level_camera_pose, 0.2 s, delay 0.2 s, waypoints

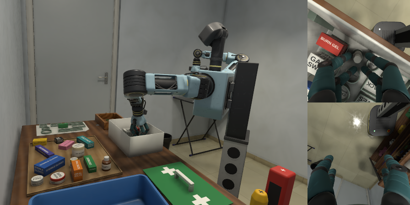R 320 112 1481, 0 100 0, -47 0 -88, 112, tips 19 -66 131, 19 66 131, -19 66 131, -19 -66 131. L -49 408 1075, 11 97 22, 89 0 -46, 29, tips 19 22 130, 19 -23 131, -19 -11 130, -19 13 131. Base. Camera 439, 2 19 98, 100 -8 0
R580528620500600500453500412112t500500500i500500500m500500500r500500500 L488602519511597522589500454029t500500500i500500500m500500500r500500500 B500500500

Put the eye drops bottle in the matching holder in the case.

L488599519510597522589501454026t500500501i500502500m500486501r500508500
